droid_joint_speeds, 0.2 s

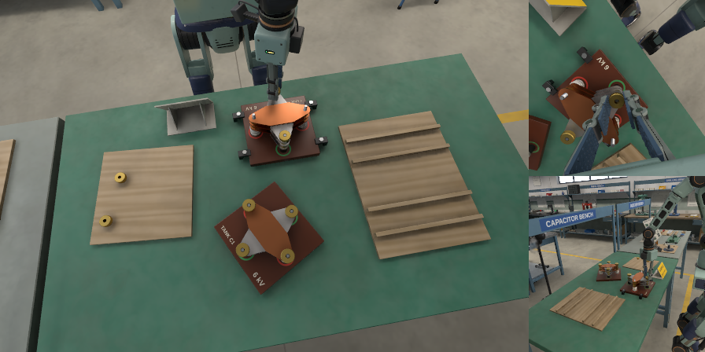R joints -39 18 -22 130 12 33 123, 367 115 107, 0 0 -100, -91 42 0, 26. Torso joints 393. Base. Camera 766 32 602, -33 3 -94, 17 98 -3

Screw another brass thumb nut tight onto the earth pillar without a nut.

[-0.50, 0.08, -0.52, -0.01, 0.27, 0.03, 1.98, 1.00, 0.000, 0.000, 0.000, 0.00]
